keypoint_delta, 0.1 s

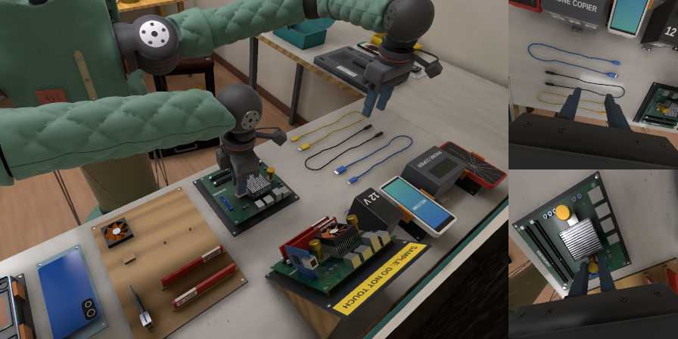R -18 522 461, 0 100 0, 39 0 -92, 18. L 306 413 624, 0 100 0, -81 0 -58, 44. Camera 583, 2 71 70, 100 -3 0

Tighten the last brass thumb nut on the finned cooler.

R501496500517499496482499505 L500500500500500500500500500
